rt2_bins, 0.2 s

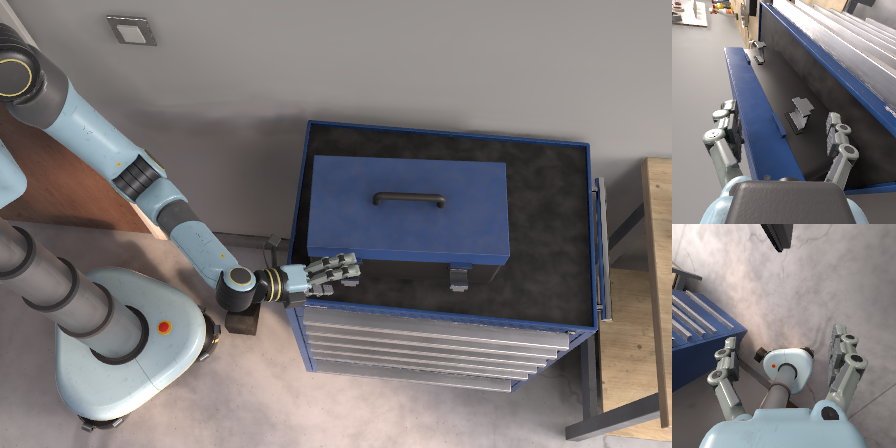R 503 -246 1101, 37 16 -92, -12 -97 -22, 104. L 532 524 1091, 35 82 -45, -16 -42 -90, 100. Camera 875 269 2369, -32 23 -92, 62 78 -2

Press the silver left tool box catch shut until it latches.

0 128 128 128 128 128 128 0 135 139 117 132 128 128 43
